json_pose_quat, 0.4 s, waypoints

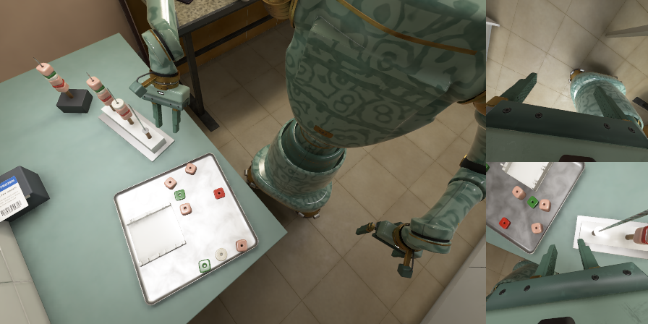R 409 -378 861, 42 11 -90, 26 -97 0, 40. L 305 323 674, 0 0 -100, 0 -100 0, 110. Base. Camera 606 -28 1413, -37 -19 -91, -54 84 5
{"right": {"position": [0.409, -0.378, 0.861], "rotation": [0.030, -0.966, -0.128, -0.221], "gripper": 0.040}, "left": {"position": [0.305, 0.323, 0.674], "rotation": [0.000, -1.000, 0.000, 0.000], "gripper": 0.110}, "base": [0.000, 0.000, 0.000]}

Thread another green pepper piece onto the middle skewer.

{"right": {"position": [0.519, -0.269, 0.819], "rotation": [0.071, -0.926, -0.307, -0.210]}}
